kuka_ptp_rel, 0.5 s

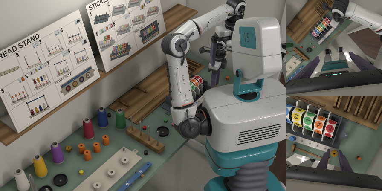R joints 93 21 -90 83 -87 92 15, 506 -79 49, 0 0 -100, 72 -69 0, 35. L joints 152 5 -102 79 -29 99 -109, 304 -26 357, 0 0 -100, 0 -100 0, 128. Torso joints 277. Base. Camera -961 652 1382, 73 -17 -66, -25 -97 -2

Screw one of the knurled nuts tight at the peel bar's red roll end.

R: PTP_REL {A1 -0.74, A2 -0.29, A3 1.03, A4 -0.25, A5 -0.76, A6 0.92, A7 -55.77}
L: PTP_REL {A1 0.00, A2 0.06, A3 0.00, A4 0.05, A5 -0.01, A6 -0.01, A7 -0.01}
